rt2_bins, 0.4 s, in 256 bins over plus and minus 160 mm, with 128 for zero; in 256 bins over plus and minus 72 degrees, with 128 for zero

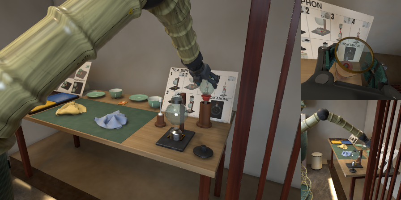R 1059 -45 241, 79 14 -60, 18 -98 1, 77. Base. Camera 207 -612 473, 61 73 -31, 77 -64 -1

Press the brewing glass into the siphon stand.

0 123 128 195 128 128 128 101 128 128 128
